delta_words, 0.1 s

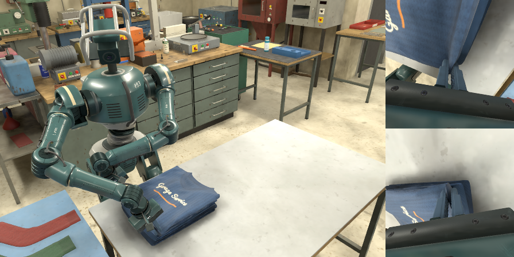R -169 856 805, 27 94 19, -74 33 -59, 8. L -329 851 1002, 26 95 19, -74 33 -59, 7. Base. Camera 1724, -2 48 88, 100 4 0

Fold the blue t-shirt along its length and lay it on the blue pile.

R left 1 near 1 tipaway 0 close 1 L right 0 tipaway 0 close 1 B500500500
